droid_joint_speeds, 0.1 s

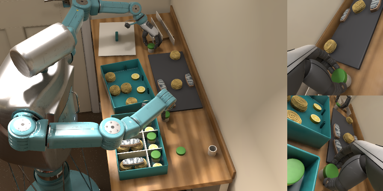R joints 88 -11 -86 47 97 -55 -34, 530 166 43, 1 -1 -100, 9 100 -1, 36, tips 16 22 124, 21 73 125, 4 73 125. L joints 106 95 -112 71 123 -49 -52, 404 645 43, 0 -1 -100, -98 22 0, 35, tips 15 -22 124, 21 -72 126, 4 -72 125. Torso joints 276. Base. Camera 603 -1042 1386, -10 69 -71, 99 14 0

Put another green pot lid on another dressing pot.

[0.00, -0.01, 0.00, -0.01, 0.00, 0.00, -0.01, 0.78, 0.000, 0.000, 0.000, 0.000, 0.000, 0.000, 0.000, 0.000, 0.000, 0.00, 0.00, 0.00, -0.01, 0.01, 0.00, -0.01, 0.79, -0.001, 0.016, 0.002, 0.000, 0.000, 0.000, 0.000, 0.000, 0.000, 0.000, 0.000, 0.000, 0.00]
